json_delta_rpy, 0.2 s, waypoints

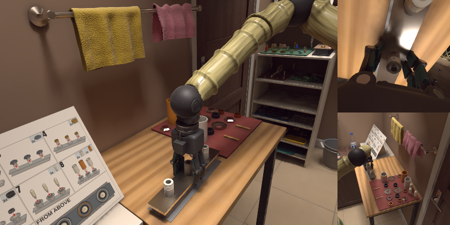R 700 81 872, 0 0 -100, -100 8 0, 59. Camera 444 556 1315, 50 -76 -41, -85 -53 -6

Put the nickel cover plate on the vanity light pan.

{"arm": {"position": {"x": 0.1, "y": 0.4, "z": -4.1}, "grip": 0.41}}
